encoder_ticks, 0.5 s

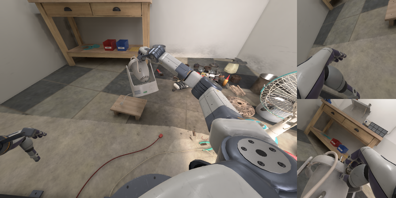R joints 74 46 -55 70 -140 37 -149, 814 -372 489, 61 -1 -79, 79 -1 61, 6, tips 18 31 124, 24 54 125, 3 51 124, -12 59 120, -28 60 109. L joints 27 39 -12 122 36 -99 29, 520 277 330, 0 0 -100, -100 0 0, 96, tips 15 12 123, 21 -106 124, 4 -106 125, -13 -107 122, -28 -104 102. Torso joints 53. Base. Head -30 42. Camera 124 -43 771, 64 -37 -67, -50 -87 0
2886,2571,1420,2844,454,2466,348,6,18,31,124,24,54,125,3,51,124,-12,59,120,-28,60,109,2361,2497,1906,3441,2455,921,2380,96,15,12,123,21,-106,124,4,-106,125,-13,-107,122,-28,-104,102,53,0,0,2048,1707,2527

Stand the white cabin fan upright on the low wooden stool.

2892,2577,1423,2855,455,2475,349,0,20,69,106,19,36,116,4,44,120,-12,57,119,-27,58,108,2358,2499,1909,3445,2456,922,2381,96,15,12,123,21,-106,124,4,-106,125,-13,-107,122,-28,-104,102,54,66,99,2042,1709,2526
